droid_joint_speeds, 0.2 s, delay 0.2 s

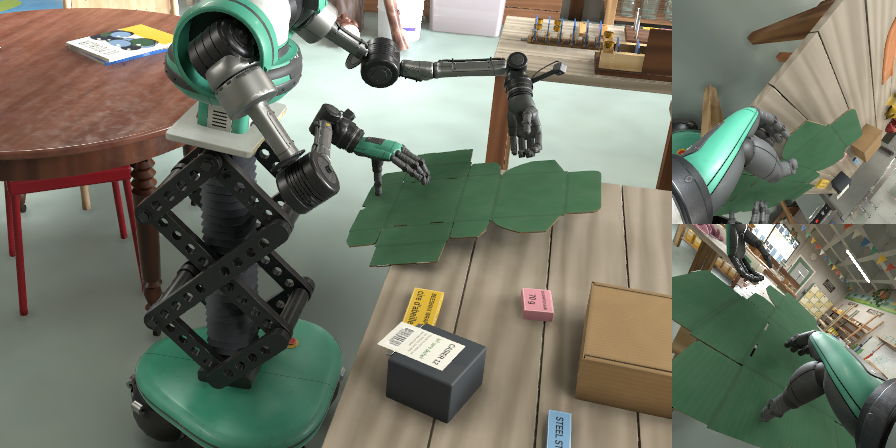R joints 47 17 -97 116 -25 -105 92, 363 48 816, 44 -6 -90, 90 -2 44, 96, tips 15 -12 123, 21 106 124, 4 106 126, -13 107 122, -28 104 102. L joints 50 22 -9 52 74 -86 73, 630 192 898, 1 -100 -7, -36 -7 93, 34, tips 15 -22 124, 21 -71 125, 4 -72 125, -12 -72 122, -28 -76 109. Torso joints 255. Base. Camera 608 -1784 1710, -18 86 -48, 97 23 3

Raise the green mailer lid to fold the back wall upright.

[0.00, 0.00, 0.00, 0.00, 0.00, 0.00, 0.00, 0.00, 0.000, 0.000, 0.000, 0.000, 0.000, 0.000, 0.000, 0.000, 0.000, 0.000, 0.000, 0.000, 0.000, 0.000, 0.000, -0.01, 0.00, 0.01, 0.00, 0.00, 0.02, 0.03, 0.71, 0.000, 0.016, 0.004, 0.000, 0.004, 0.004, 0.000, 0.000, 0.000, 0.000, 0.000, 0.000, 0.000, 0.002, 0.000, 0.000, 0.000, 0.000, 0.00]
